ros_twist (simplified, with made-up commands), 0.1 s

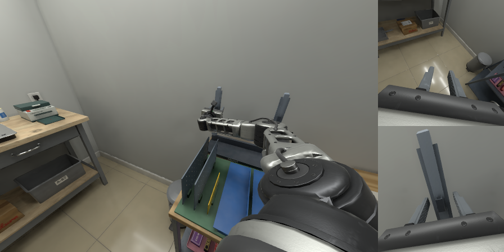R 468 -736 256, 24 -97 8, -97 -24 0, 58. L 392 393 125, 67 -32 -67, -43 -90 0, 35. Base. Head -48 28. Camera 101 -68 521, 59 -66 -47, -74 -67 0

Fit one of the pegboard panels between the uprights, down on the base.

right_twist: {linear: {x: -0.031, y: 0.136, z: 0.010}, angular: {x: 0.00, y: 0.00, z: 0.00}}
right_gripper: {position: 0.058}
left_twist: {linear: {x: 0.000, y: 0.000, z: 0.000}, angular: {x: 0.00, y: 0.00, z: 0.00}}
left_gripper: {position: 0.035}
cmd_vel: {linear: {x: 0.000, y: 0.000}, angular: {z: 0.00}}
head: {pan: 0.00, tilt: 0.00}
